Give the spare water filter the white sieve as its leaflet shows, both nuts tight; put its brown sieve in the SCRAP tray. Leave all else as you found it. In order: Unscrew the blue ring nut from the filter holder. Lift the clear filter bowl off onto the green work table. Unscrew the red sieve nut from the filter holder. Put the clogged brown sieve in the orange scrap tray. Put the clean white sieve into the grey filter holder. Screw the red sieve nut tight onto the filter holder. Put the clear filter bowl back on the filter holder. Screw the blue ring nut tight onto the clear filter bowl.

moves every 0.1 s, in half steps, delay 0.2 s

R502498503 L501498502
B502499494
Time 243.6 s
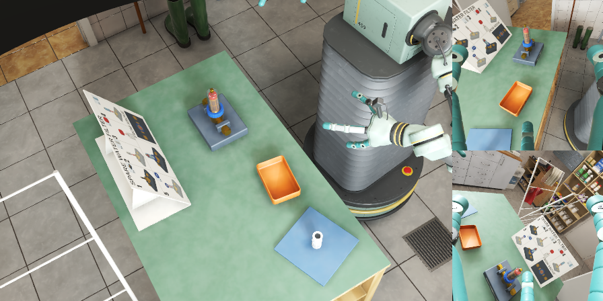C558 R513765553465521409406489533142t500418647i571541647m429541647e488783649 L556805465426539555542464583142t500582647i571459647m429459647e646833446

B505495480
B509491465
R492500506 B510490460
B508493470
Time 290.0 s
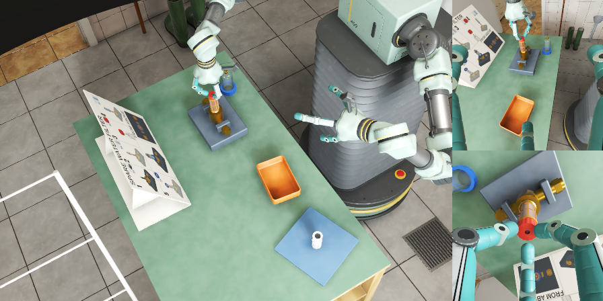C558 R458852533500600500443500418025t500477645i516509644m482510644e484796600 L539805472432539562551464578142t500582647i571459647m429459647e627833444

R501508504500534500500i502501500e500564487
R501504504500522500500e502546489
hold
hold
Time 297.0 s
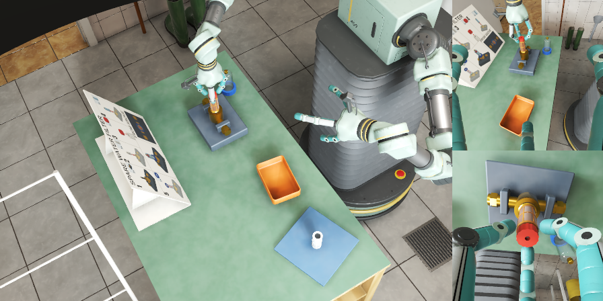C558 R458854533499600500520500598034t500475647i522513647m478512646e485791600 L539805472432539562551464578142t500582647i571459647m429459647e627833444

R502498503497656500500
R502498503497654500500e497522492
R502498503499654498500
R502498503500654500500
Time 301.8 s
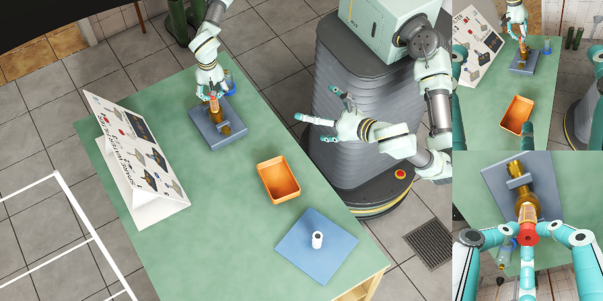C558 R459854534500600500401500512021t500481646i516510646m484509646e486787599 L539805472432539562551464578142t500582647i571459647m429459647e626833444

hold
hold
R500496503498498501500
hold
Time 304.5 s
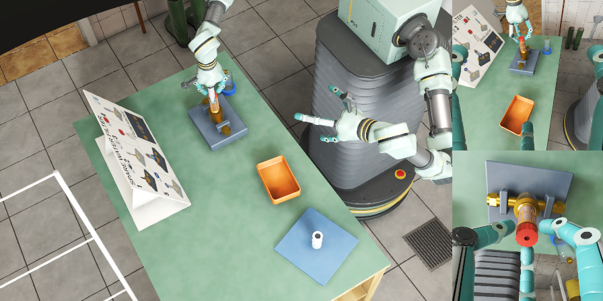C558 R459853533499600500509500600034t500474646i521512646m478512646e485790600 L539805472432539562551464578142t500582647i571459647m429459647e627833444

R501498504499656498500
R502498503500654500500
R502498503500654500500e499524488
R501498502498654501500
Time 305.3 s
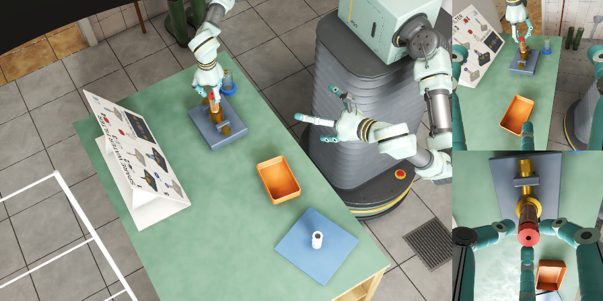C558 R458853533499600500595501470034t500474646i521512646m478512646e484796600 L539805472432539562551464578142t500582647i571459647m429459647e627833444

R501498502497654500500
R502498503498644501500
R501498504500600500500
R501498504500554500500
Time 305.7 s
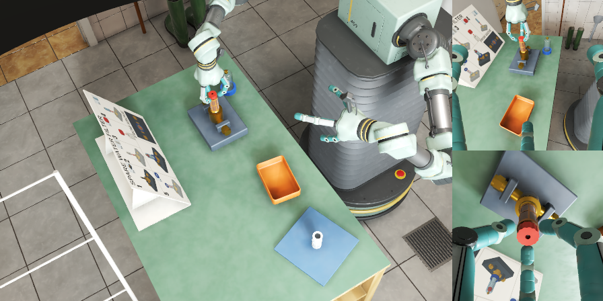C558 R458853533499600500538500408034t500474646i521512646m478512646e484799600 L539805472432539562551464578142t500582647i571459647m429459647e627833444

hold
R502498503
hold
hold
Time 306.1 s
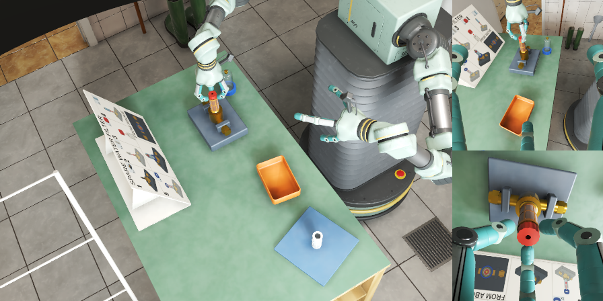C558 R458853533499600500515500401034t500474646i521512646m478512646e484800600 L539805472432539562551464578142t500582647i571459647m429459647e627833444

Rt500508500i496498500m508496500
Rt500510500
Rt500504500i496498500m504498500
Ri496498500m501499500
Rt500504498i495497498m505497498
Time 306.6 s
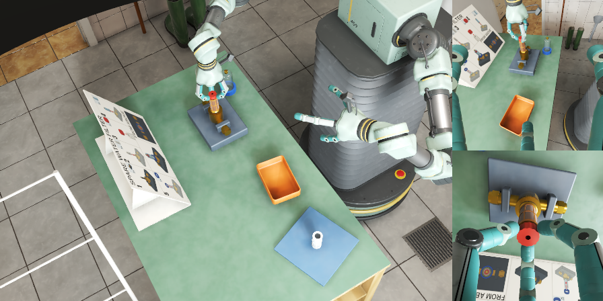C558 R458853534499600500515500401025t500480647i519511647m483510647e483800600 L539805472432539562551464578142t500582647i571459647m429459647e627833444

Rt500510496i490494495m512493494
Rt500511496i489494494m513493494
hold
R501496502500468500500t500509496m511493494
R501496502500420500500
R501496502500378500500
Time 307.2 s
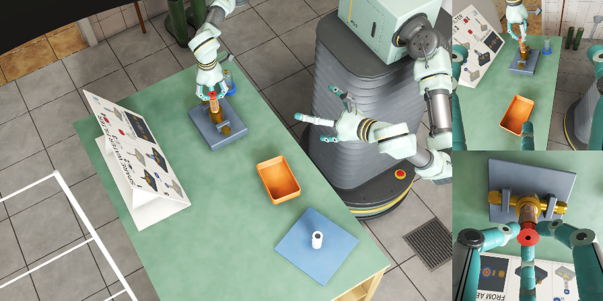C558 R458853534500600500518500402022t500481646i517510646m484509646e484800600 L539805472432539562551464578142t500582647i571459647m429459647e627833444

R501496502500356500500
R501496504500348500500t500510495i488493494m513493493
R501496504500346500500t500511495i487492493m514492492
R501496504500346500500t500512494i485491492m516491491
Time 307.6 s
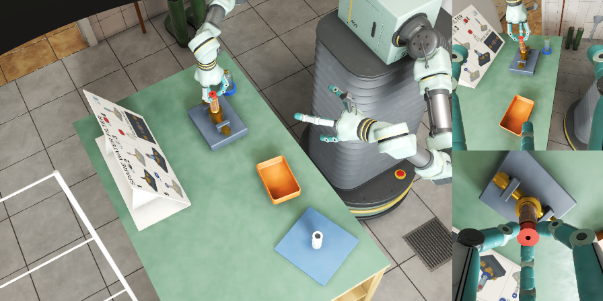C558 R458853533500600500580500440022t500481646i517510646m484509646e484796600 L539805472432539562551464578142t500582647i571459647m429459647e627833444

R502496503500346500500m516490491
R501496504500346500500
R501496504501344502500t500512495e503490488
R501496504501346502500
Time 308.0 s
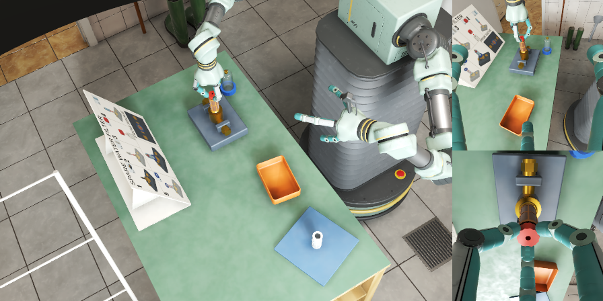C558 R459853533500600500597500525021t500482646i517510646m484509646e484793600 L539805472432539562551464578142t500582647i571459647m429459647e627833444

R501496504501346502500
R500494503500346500500
R500496503500346500500
R500496503500346500500
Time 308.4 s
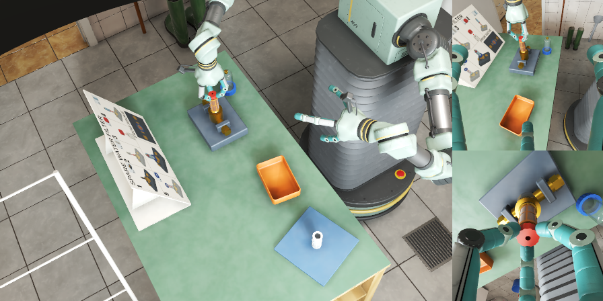C558 R459853533500600500532500595021t500482646i517510646m484509646e485791600 L539805472432539562551464578142t500582647i571459647m429459647e627833444

R500496503501346502500
R500496503501344502500
R500496503501344502500
R500496503500344500500
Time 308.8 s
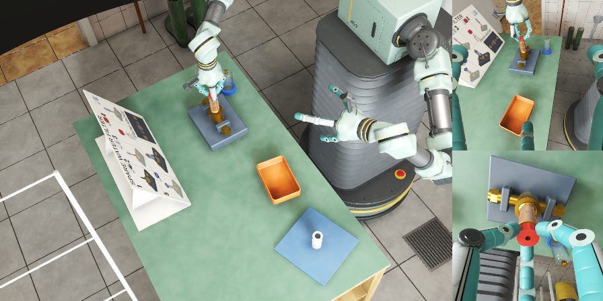C558 R459853533499600500456500590021t500482646i516510646m484508646e485789599 L539805472432539562551464578142t500582647i571459647m429459647e627833444

R500494503500346500500
R500494503500346500500
R500496503501346502500
R500496503501376502500
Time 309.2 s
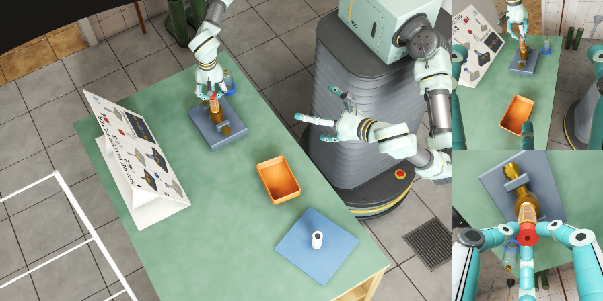C558 R459853533500600500403500522021t500481646i516510646m484508646e486787599 L539805472432539562551464578142t500582647i571459647m429459647e627833444

R500496503500424500500i487491492m517492490
R500496503500468500500
hold
hold
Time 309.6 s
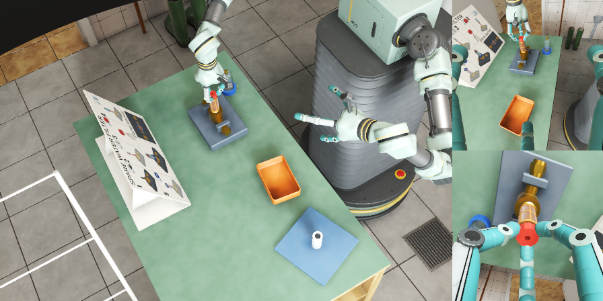C558 R459853533500600500405500468021t500481646i517509646m484508646e486786599 L539805472432539562551464578142t500582647i571459647m429459647e627833444

hold
Rt500509496i490495495m512494494
Rt500503499i497498499m503498499
Rt500499500i501500500m499500500
Rt500498500i502501500m498501500
Rt500497500i503502500m497502500
Rt500497500i503502500m497502500
Rt500497500m497502500
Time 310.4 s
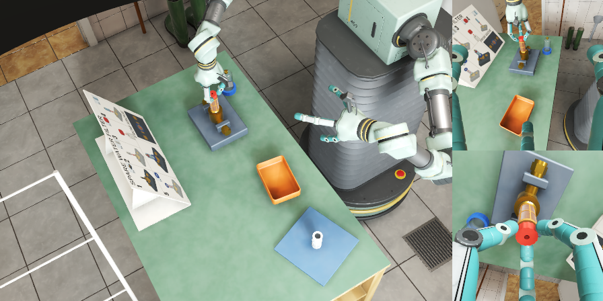C558 R458853533500600500405500468027t500478647i519510646m482509646e486786599 L539805472432539562551464578142t500582647i571459647m429459647e627833444

Rm498502500
Ri501501500m498502500
hold
R502498503500512500500i500501500
R502498503500554500500i500501500
R502498503500600500500e499516496
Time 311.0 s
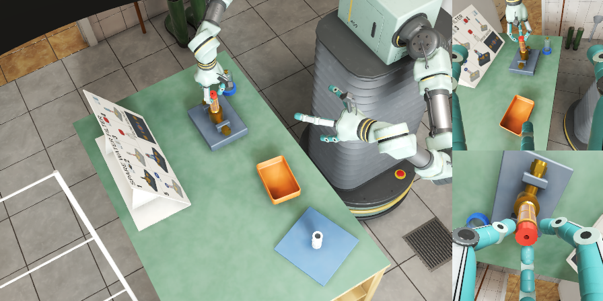C558 R458853533499600500405500468034t500475647i522512646m478512647e486786599 L539805472432539562551464578142t500582647i571459647m429459647e627833444

R502498503498636501500
R501498504497650500500
R501498504497654500500
R501496504497654500500
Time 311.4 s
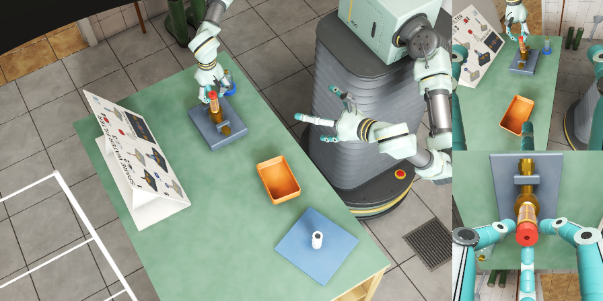C558 R459853533499600500403499522034t500475647i522512646m478512647e486788599 L539805472432539562551464578142t500582647i571459647m429459647e627833444

R502496503500654500500
R502498503500654500500
R502498503500654500500
R502498503498654501500
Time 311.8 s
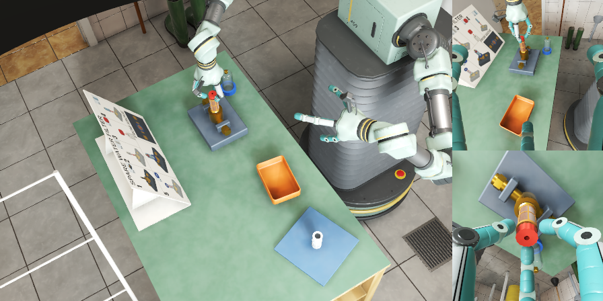C558 R458853533500600500456500590034t500475647i522512646m478512647e485789599 L539805472432539562551464578142t500582647i571459647m429459647e627833444

R501498504498654501500
R501498504498654501500
R501498504498656501500
R502498503500656500500e500524493
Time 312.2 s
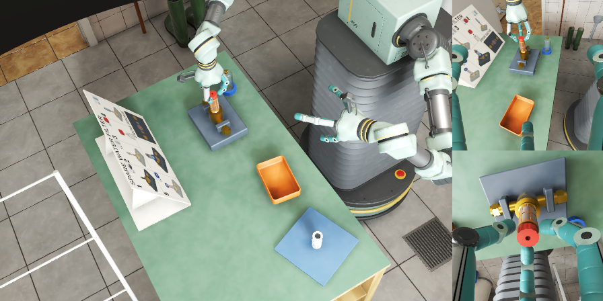C558 R458853533499600500542500591034t500475647i522512646m478512647e485791600 L539805472432539562551464578142t500582647i571459647m429459647e627833444

R502498503500654500500
R502498503499654498500
R502498503498654501500
R502498503498654501500
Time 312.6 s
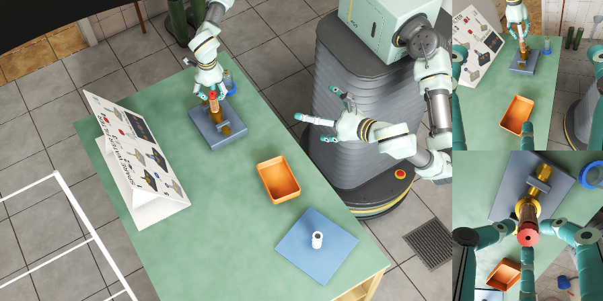C558 R458853533500600501597500525034t500475647i522512646m478512647e484794600 L539805472432539562551464578142t500582647i571459647m429459647e627833444

R502498503498654501500
R501496502498654501500
R501498504499654498500
R501498502499644498500
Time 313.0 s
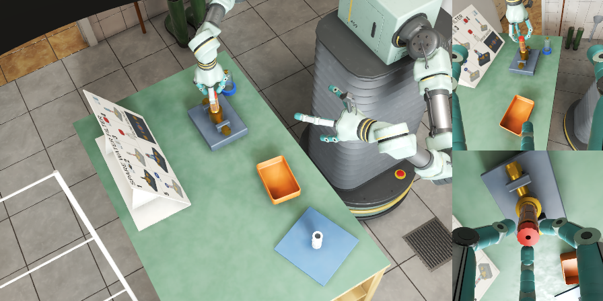C558 R458853533499600500580501441034t500475647i522512646m478512647e484797600 L539805472432539562551464578142t500582647i571459647m429459647e627833444

R502498503500600500500
R502498503500554500500
hold
hold
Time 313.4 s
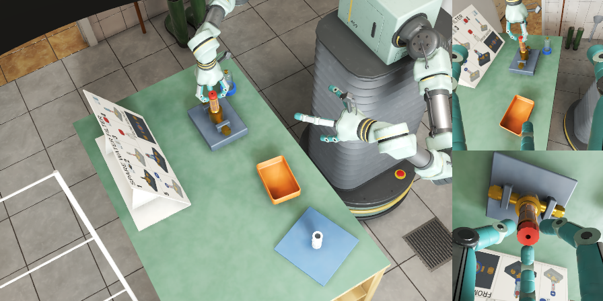C558 R458853533500600500519500402034t500475647i522512646m478512647e484799600 L539805472432539562551464578142t500582647i571459647m429459647e627833444

hold
Rt500502500m501500500
R501500504t500506500i496498500m505498500
hold
Rt500506500i496498500m504497500
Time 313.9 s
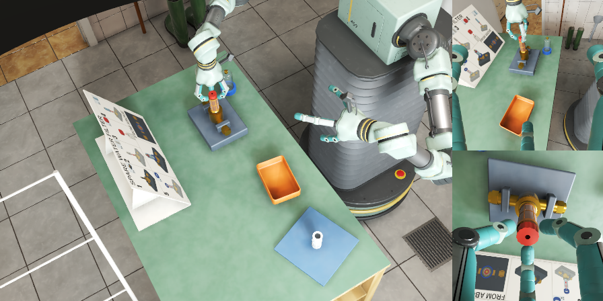C558 R458853533500600500515500401032t500477647i521512646m479512647e484799600 L539805472432539562551464578142t500582647i571459647m429459647e627833444

R502498503500492500500t500505500i496498500m504497500
R502498503500450500500t500502499i499499499m501499499
R502498503500402500500t500506497i493495497m507496497
R501498502500366500500t500510494i488492493m513493493
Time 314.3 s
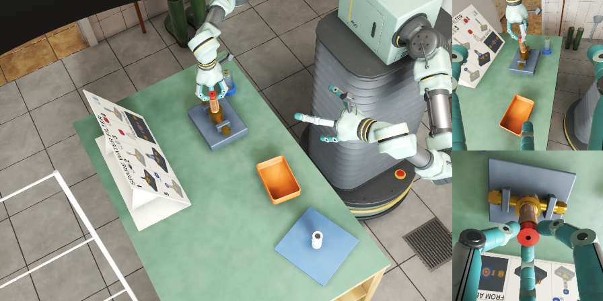C558 R459853534500600500522500402024t500481648i518511647m483510647e484799600 L539805472432539562551464578142t500582647i571459647m429459647e627833444

R500498503500352500500t500510495i489492494m512494494
R500496503500348500500t500510495i488492493m513494493
R501496504500346500500t500512495i487491493m514493493
R502496503500344500500i485490492m515492492
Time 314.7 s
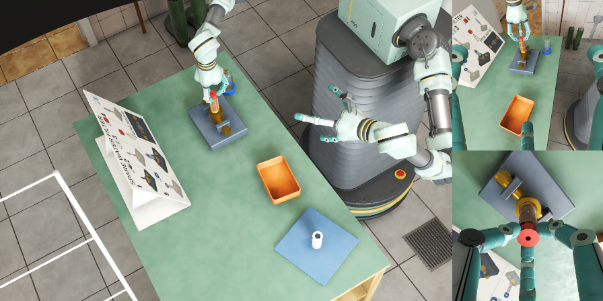C558 R458854533500600500585500448022t500482646i517511646m484509646e484796600 L539805472432539562551464578142t500582647i571459647m429459647e627833444

R501496504500344500500e504490495
R501496504500346500500t500512494
R501496504500346500500
R501496504500346500500
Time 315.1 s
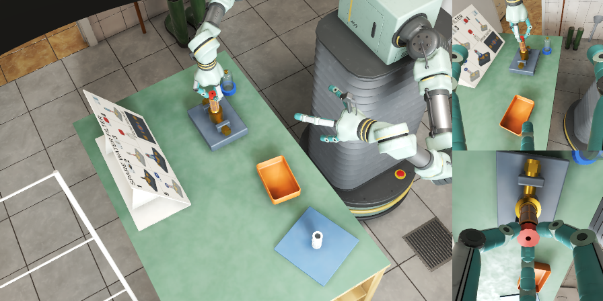C558 R459853533500600500594500533021t500482646i517511646m484509646e484793600 L539805472432539562551464578142t500582647i571459647m429459647e627833444

R501496504500346500500
R501496504500346500500
R501496504501346502500
R501496504501346502500i486489492
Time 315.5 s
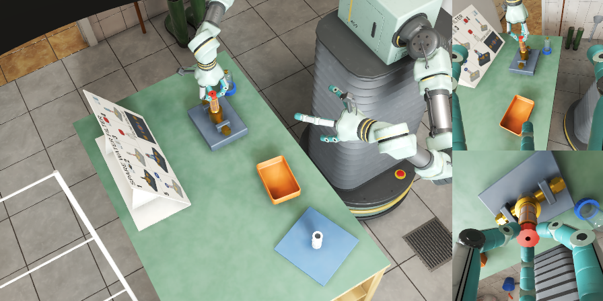C558 R459853533500600500534500594021t500482646i516511646m484509646e485791600 L539805472432539562551464578142t500582647i571459647m429459647e627833444

R501494504500346500500
R500494503500344500500
R500496503500344500500
R500498503500344500500
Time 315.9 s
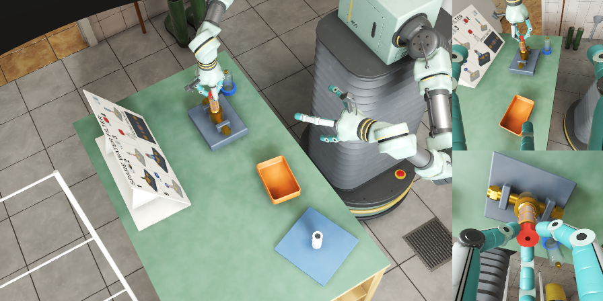C558 R459853533500600500439500579021t500482646i517510646m484509646e485788599 L539805472432539562551464578142t500582647i571459647m429459647e627833444

R500498503500346500500
R500498503500346500500
R500498503500354500500
R500498503501394502500
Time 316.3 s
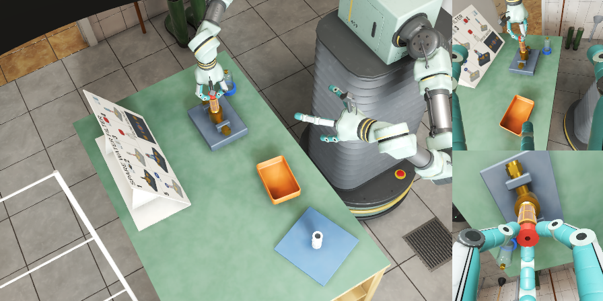C558 R459853534500600500400500503021t500482646i517509646m484509646e486787599 L539805472432539562551464578142t500582647i571459647m429459647e627833444

hold
hold
R501498502500496500500
hold
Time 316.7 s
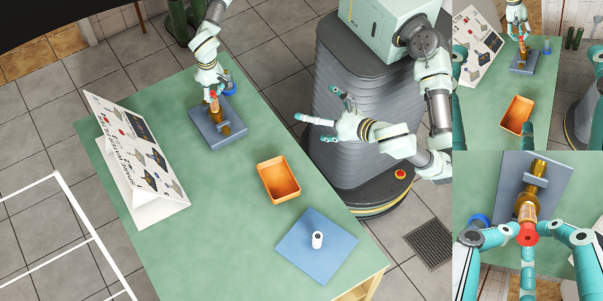C558 R458853534499600500405499468021t500481646i517509646m485509646e486786599 L539805472432539562551464578142t500582647i571459647m429459647e627833444

hold
hold
R502486503 L489504516499496496500t500492500i493504500m507504500
R501474504 L474512532498490491500t500488500i489506500m511506500
R499454518497504502500 L448524561496480485500t500489500i490506500m510506500
